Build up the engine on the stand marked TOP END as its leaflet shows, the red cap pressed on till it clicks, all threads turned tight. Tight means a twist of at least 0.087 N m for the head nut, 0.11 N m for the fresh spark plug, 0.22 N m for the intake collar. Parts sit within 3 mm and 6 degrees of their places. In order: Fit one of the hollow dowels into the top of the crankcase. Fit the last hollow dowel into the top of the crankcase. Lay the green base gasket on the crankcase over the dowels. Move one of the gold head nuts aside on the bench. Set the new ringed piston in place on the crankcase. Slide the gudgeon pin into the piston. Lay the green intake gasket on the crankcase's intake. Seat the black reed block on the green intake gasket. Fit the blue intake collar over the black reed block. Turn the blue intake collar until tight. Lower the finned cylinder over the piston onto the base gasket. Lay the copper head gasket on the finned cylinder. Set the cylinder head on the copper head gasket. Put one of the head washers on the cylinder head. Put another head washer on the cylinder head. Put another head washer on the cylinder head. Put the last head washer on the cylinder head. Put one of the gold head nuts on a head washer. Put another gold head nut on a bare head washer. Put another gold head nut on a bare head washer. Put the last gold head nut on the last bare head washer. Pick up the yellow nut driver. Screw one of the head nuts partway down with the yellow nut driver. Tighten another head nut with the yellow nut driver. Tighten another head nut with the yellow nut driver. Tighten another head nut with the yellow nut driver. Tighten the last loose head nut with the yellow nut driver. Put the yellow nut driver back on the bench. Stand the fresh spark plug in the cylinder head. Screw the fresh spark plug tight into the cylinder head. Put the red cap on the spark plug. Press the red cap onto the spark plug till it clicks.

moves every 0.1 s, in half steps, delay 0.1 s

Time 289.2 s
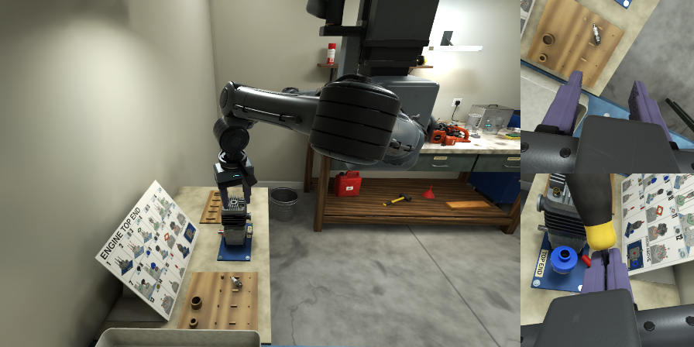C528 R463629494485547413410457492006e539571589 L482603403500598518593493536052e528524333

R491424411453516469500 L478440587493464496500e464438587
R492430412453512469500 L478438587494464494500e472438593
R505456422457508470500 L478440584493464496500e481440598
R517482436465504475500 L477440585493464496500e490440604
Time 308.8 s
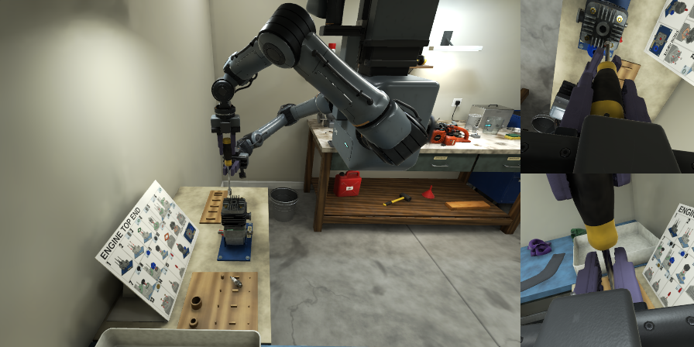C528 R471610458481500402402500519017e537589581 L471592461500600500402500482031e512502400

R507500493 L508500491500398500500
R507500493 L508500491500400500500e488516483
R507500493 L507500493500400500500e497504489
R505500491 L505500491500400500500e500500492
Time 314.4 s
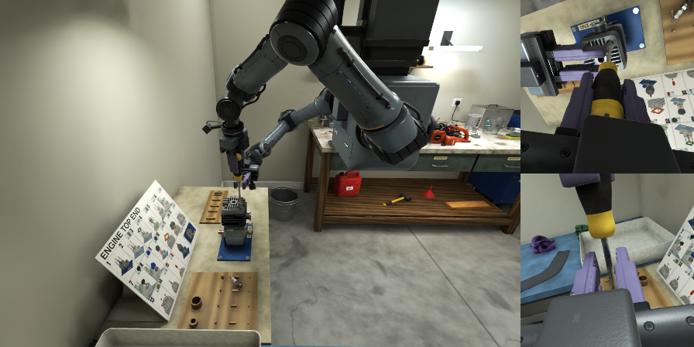C528 R481618448481500402402500519020e538596577 L480600445505599514445514418030e518498377

L500498511499600516500e505488527
L499498513499600516500e503492525
L499498513499600513500
L499500513497602511500e505490527
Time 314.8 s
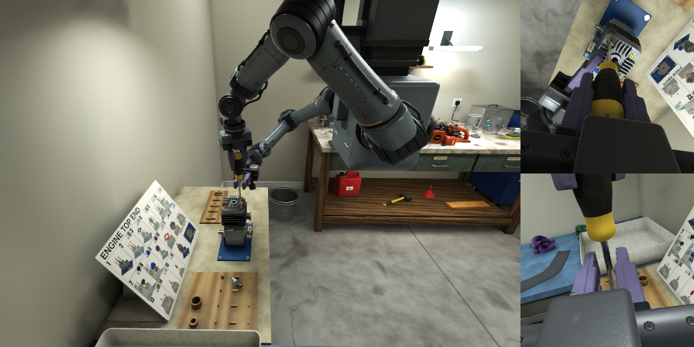C528 R481618448481500402402500519020e538596577 L481600447504600507402505479030e518495384

L500500514499602510500e505492524
L502500513497602509500e511488529
L500502511497600506500e506494522
R500500500500500500487 L500502508499600504500e506494520
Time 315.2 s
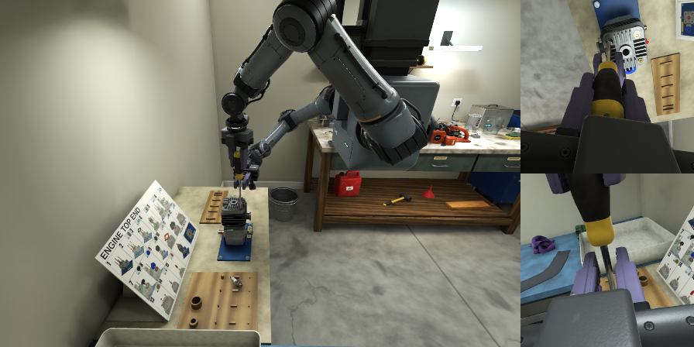C528 R481618448481500402402500519020e538596577 L481600450501600500415501553030e520493392

L499502504500602503500
L499500504501602501500
L499500501501602501500
L500500503503594500500
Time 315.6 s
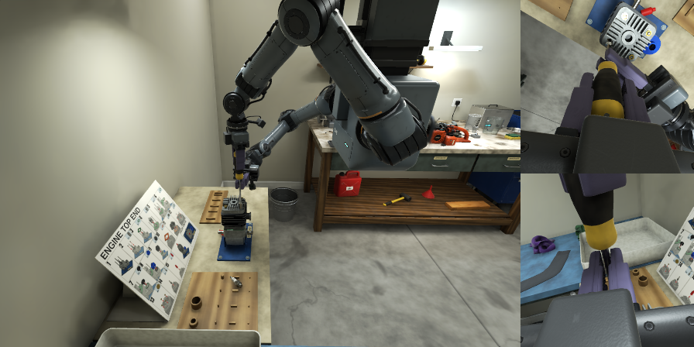C528 R481618448481500402402500519007e538596577 L481600450500600498475501597030e523490397

R501500501 L499500501503558500500
hold
R501500501500500500497 L501500501503504500500
hold
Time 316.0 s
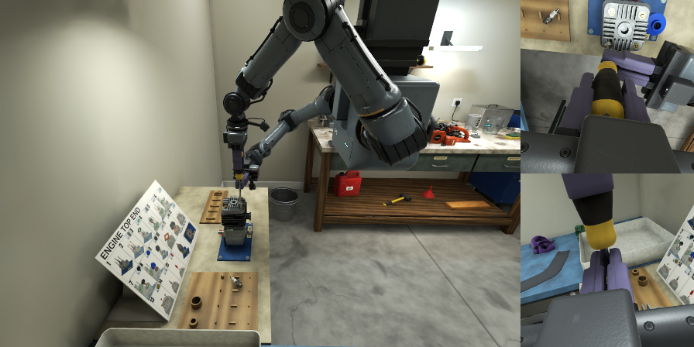C528 R481618448481500402402500519007e538596577 L481600450499600499511501599030e525488400

hold
L499500501501500499514
hold
hold
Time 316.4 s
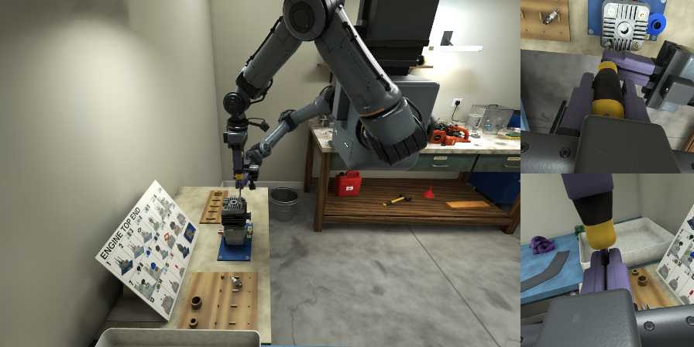C528 R481618448481500402402500519006e538596577 L481600451499600499511501599030e525488400

L501500501
hold
hold
L500500500500496500500
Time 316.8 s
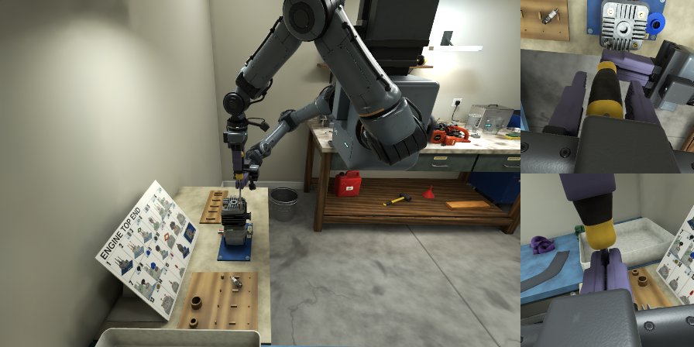C528 R481618448481500402402500519006e538596577 L481600451499600500511501599044e525488399

L500500500501476499500
L500500500501452499500
L500500500501424499500
L500500500500402500500
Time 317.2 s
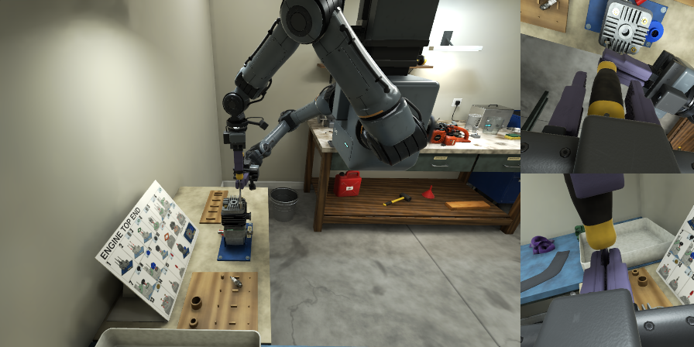C528 R481618448481500402402500519006e538596577 L481600451500600500485500599044e524489398

L500500500500392500500
L500500500500390500500e481518482
L500500500500390500500
L500500500500390500500
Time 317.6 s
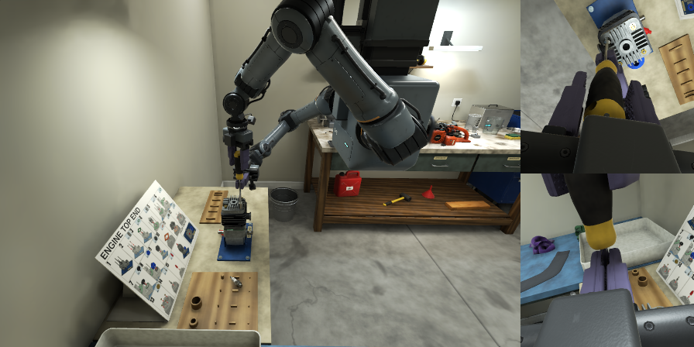C528 R481618448481500402402500519006e538596577 L481600451500600500418500557044e519493393

L500500500500390500500
L500500500500390500500
L501502501499390499500e483520489
L501502501499390499500
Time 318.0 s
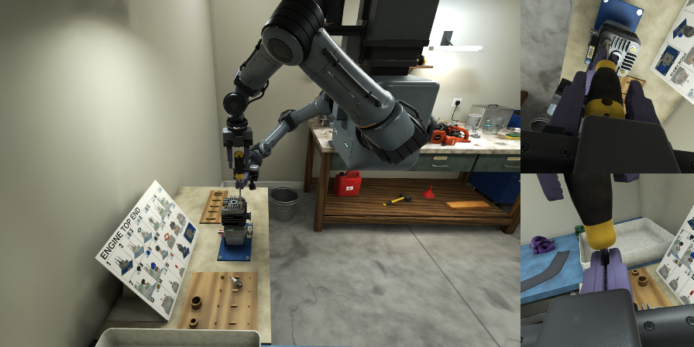C528 R481618448481500402402500519006e538596577 L481600451500600500403500478044e515499388

L500500500500388500500
L500500500500388500500
L500500500500390500500e487520490
L500500500499390501500
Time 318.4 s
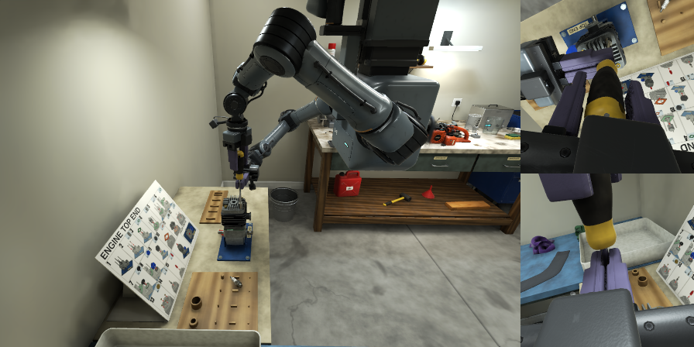C528 R481618448481500402402500519006e538596577 L481600451501600500452501412044e511504386

L500500500500390500500
L500500500500390500500
L500500500500390500500e490520496
L501500501499390499500e497506500
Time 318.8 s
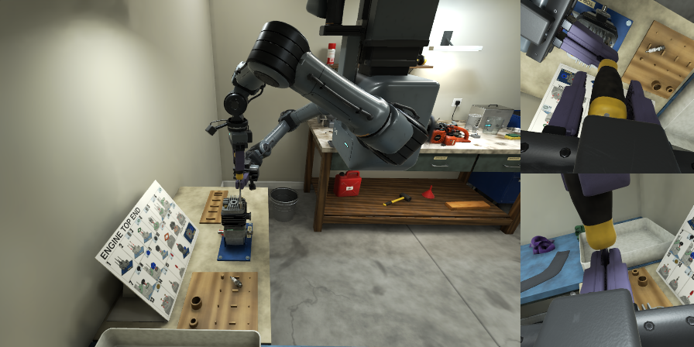C528 R481618448481500402402500519006e538596577 L481600451500600500533500406044e508509383

L500500500499390499500e500500503
L500500500500390500500e499502501
L500502500500390500500e501498501
L500500500500390500500
